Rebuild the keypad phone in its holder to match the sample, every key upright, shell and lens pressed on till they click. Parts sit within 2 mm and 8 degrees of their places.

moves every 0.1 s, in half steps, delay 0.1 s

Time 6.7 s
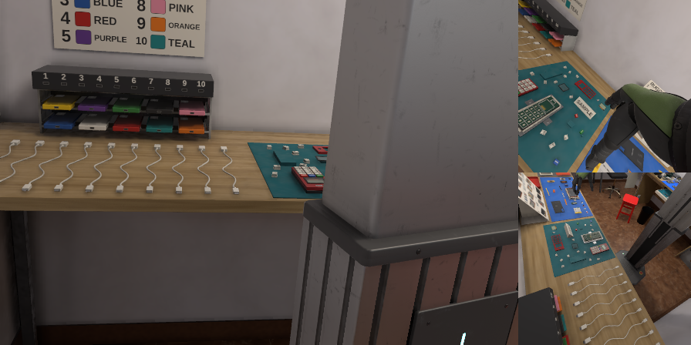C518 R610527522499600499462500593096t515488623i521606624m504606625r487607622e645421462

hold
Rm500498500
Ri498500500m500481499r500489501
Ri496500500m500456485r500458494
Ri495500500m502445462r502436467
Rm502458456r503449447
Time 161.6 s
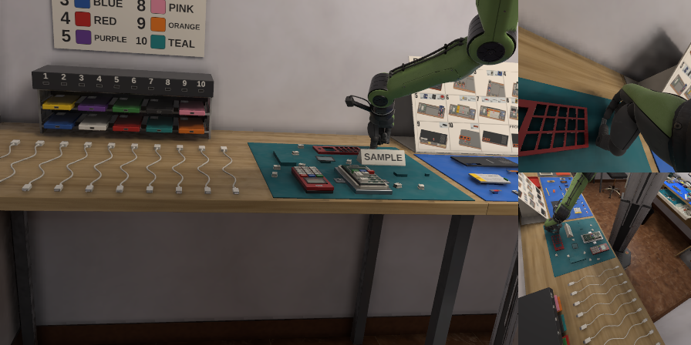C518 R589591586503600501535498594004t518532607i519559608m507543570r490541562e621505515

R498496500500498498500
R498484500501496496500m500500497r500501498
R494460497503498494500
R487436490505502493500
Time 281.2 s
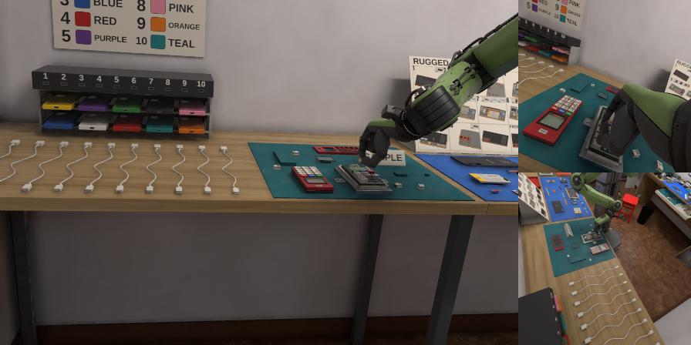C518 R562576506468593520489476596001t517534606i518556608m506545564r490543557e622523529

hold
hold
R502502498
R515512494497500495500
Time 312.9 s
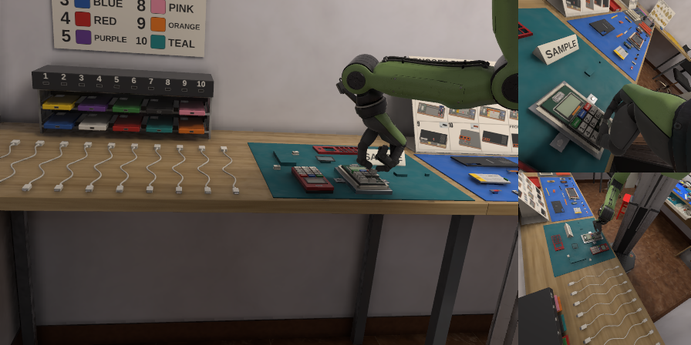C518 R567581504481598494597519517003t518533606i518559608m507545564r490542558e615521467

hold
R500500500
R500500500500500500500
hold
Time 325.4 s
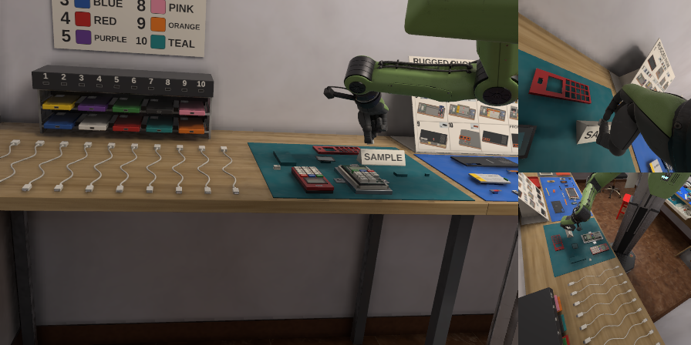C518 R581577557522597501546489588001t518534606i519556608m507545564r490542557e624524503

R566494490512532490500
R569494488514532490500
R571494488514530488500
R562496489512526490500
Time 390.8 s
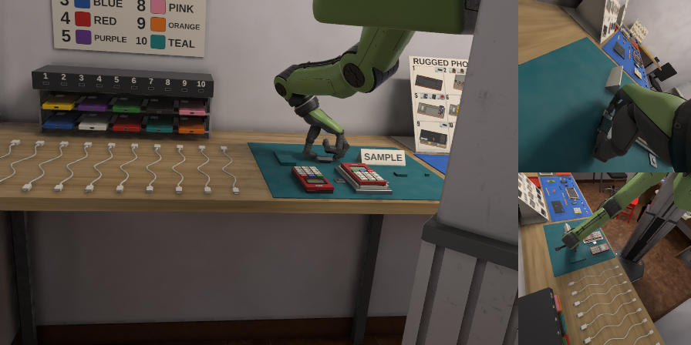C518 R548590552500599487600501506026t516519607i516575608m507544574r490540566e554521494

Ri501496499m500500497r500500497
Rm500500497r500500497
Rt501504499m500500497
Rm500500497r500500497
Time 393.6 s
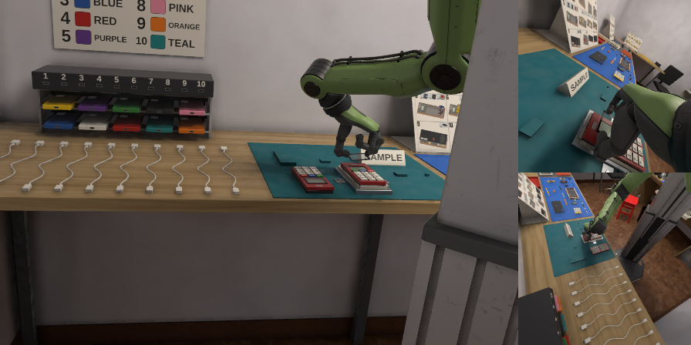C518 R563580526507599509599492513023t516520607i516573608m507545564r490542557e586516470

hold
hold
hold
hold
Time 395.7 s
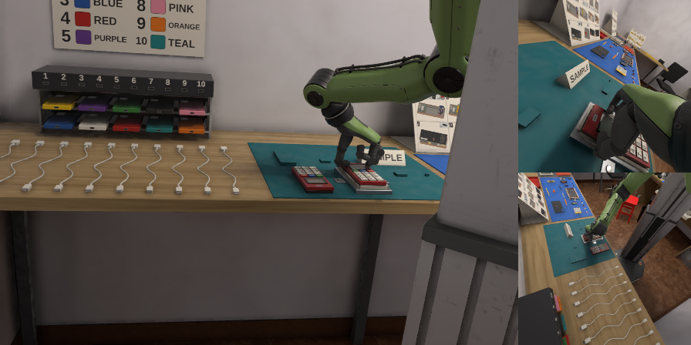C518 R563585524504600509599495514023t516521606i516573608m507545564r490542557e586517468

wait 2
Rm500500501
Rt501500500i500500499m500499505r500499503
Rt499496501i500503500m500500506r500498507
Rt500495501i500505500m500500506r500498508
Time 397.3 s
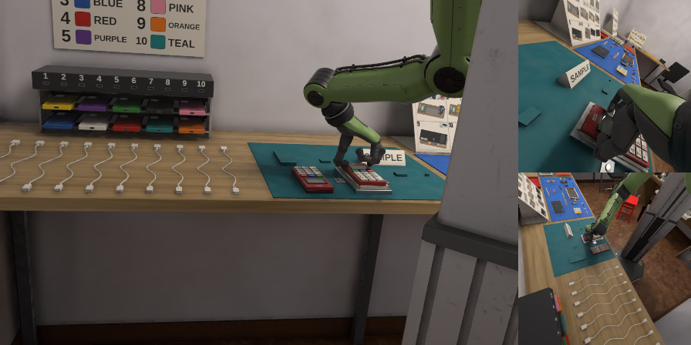C518 R563585524503600509599495514028t516518607i516578607m507544574r490540566e586517468

R504490501500500498500t501502499
R504488501504500499500i501495500
R507490495510500503500t500504499i500495500
R507494491515500508500t500504500
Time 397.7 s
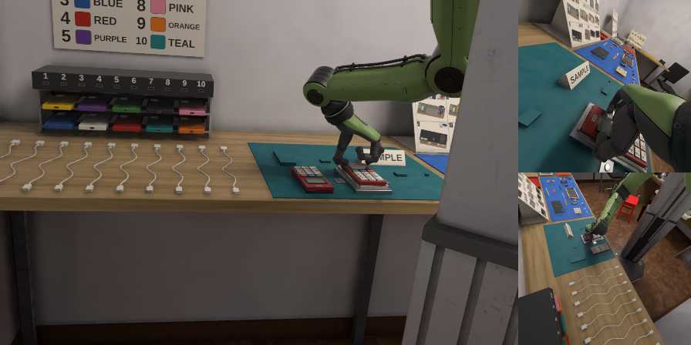C518 R563584524504599510599495514025t517519606i517573608m507544574r490540566e587517468

R506498489515500510500i500498500
R501502490511500508500
R501506496503500505500t500502500
R500508500t500500499i500498499m500499499
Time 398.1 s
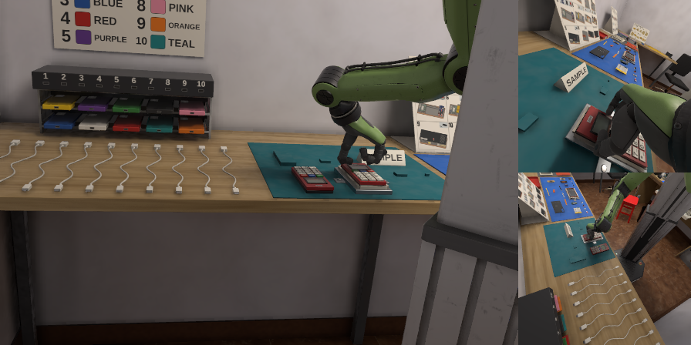C518 R564583522498598519599500514019t517523606i517570608m507544574r490540566e593515464

R500512498496500499500t500501500i500500501m500499500
R498512498t500501500i500498500
R498508500498500500500i500501500
R498506500498500500500i500501500
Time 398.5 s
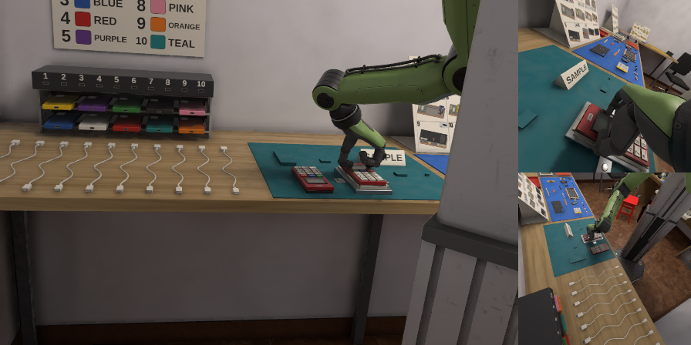C518 R564585522497598518599500514017t517524606i517569608m507543574r490540566e592516464

R500506500
Rt500499501
Rt500498502
R502502500
R502498500502500500500i499500501
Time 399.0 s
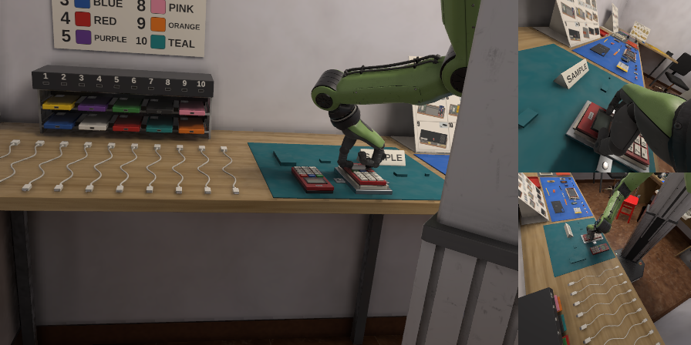C518 R563585522497598517599500514016t517525605i517570607m507543574r490540566e592516464

R502492500t500497502
R502486500504500501500i500500501
R500480500506500501500t500499500
R500480498506500501500t500501499
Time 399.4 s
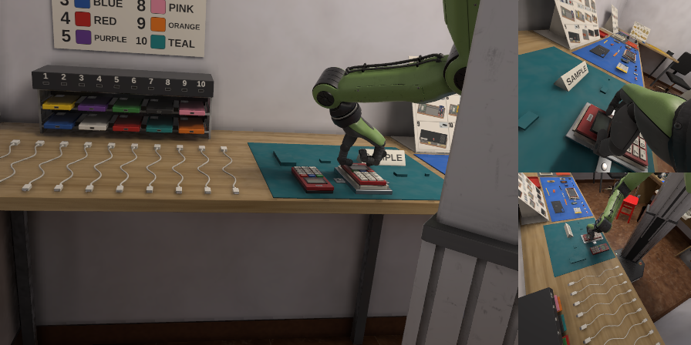C518 R563583522497598520599500514018t517523607i517570608m507543574r490540566e593516464

R502484498504500501500i500500499
hold
hold
hold
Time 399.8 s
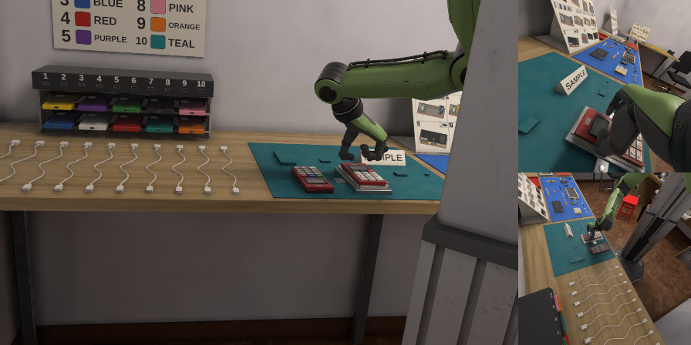C518 R564581522497597522599500514017t517524606i517570607m507543574r490540566e595514464

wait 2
R498490500t499491501i499509501
R498480498502498498500
R501464492504498499500i499507500
R500450484506498499500
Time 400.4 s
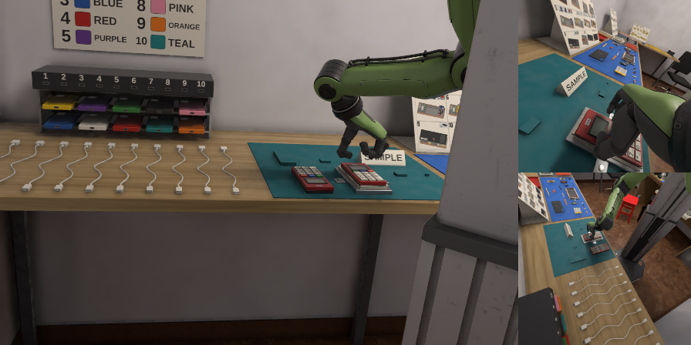C518 R563579522497597523599500515027t516517607i516577608m507543574r490540566e596514464

R498436471510498501500
R498426459514498504500
R498434457513500506500
R497448465509500505500
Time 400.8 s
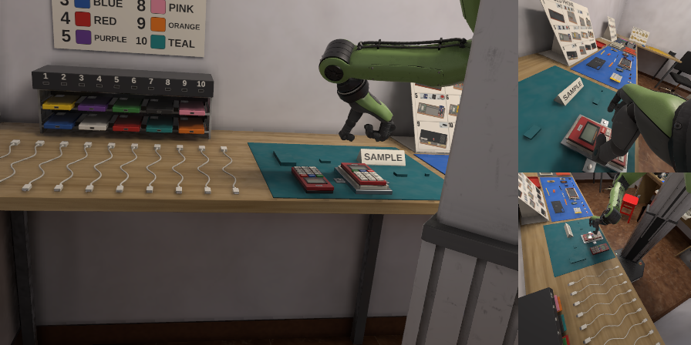C518 R563565517496595530599499516031t516515607i516579608m507543574r490540566e603510464

R497472479
hold
R500500500500500500500
hold
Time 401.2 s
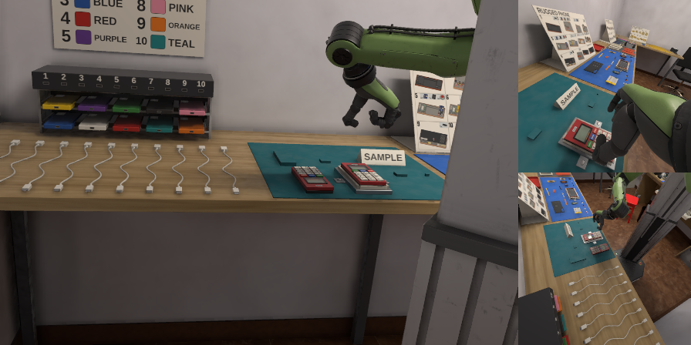C518 R563558512493594534599501517031t516515607i516579608m507543574r490540566e607507463

hold
hold
hold
hold
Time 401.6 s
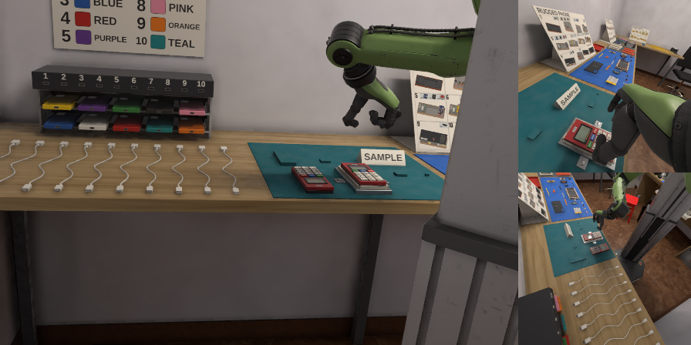C518 R563558512493594534599501517031t516515607i516579608m507543574r490540566e607507463

hold
hold
hold
hold
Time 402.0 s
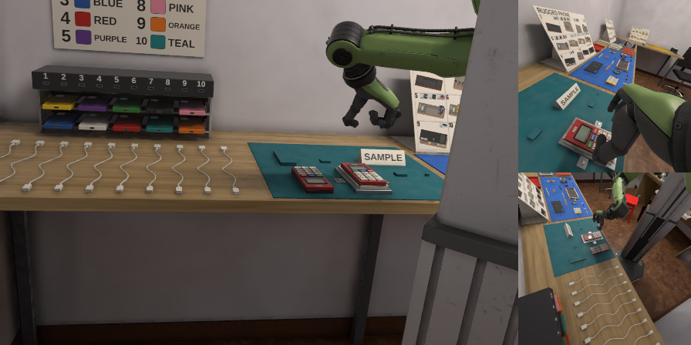C518 R563558512493594534599501517031t516515607i516579608m507543574r490540566e607507463

done
